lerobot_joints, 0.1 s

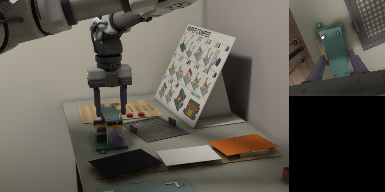R joints 14 103 -104 131 -89 70 19, 473 272 809, -1 1 -100, 99 11 -1, 56. Torso joints 597. Base. Camera 429 -958 1191, 10 96 -27, 99 -12 -3
{"j1.pos": 13.8, "j2.pos": 103.2, "j3.pos": -104.3, "j4.pos": 131.4, "j5.pos": -89.1, "j6.pos": 70.1, "j7.pos": 19.4, "grip.pos": 51, "t1.pos": 597.1, "forward.pos": 0.0, "left.pos": 0.0, "turn_left.pos": 0.0}

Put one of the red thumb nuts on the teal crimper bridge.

{"j1.pos": 14.1, "j2.pos": 103.6, "j3.pos": -103.6, "j4.pos": 131.6, "j5.pos": -88.5, "j6.pos": 70.3, "j7.pos": 19.3, "grip.pos": 51, "t1.pos": 597.2, "forward.pos": 0.0, "left.pos": 0.0, "turn_left.pos": 0.0}
